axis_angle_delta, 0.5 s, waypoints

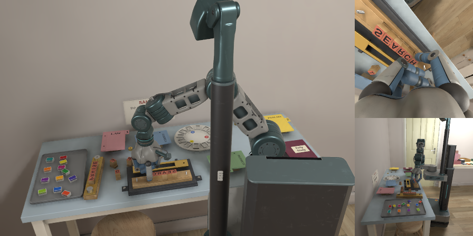R 243 420 60, 7 2 -100, -26 96 0, 0, tips 0 23 128, 17 0 158, 0 -17 94, -20 0 160. Base. Camera -758 192 920, 85 9 -52, 8 -100 -4

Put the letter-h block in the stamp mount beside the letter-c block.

position: 0.0 0.0 -0.6; rotation: -0.16 0.68 -0.72 0.7; gripper: 0.1; thumb: 0.0 0.3 -0.3; index: 0.3 0.0 0.0; middle: 0.0 -0.3 0.1; ring: -0.3 0.0 0.0
base: 0.0 0.0 0.0
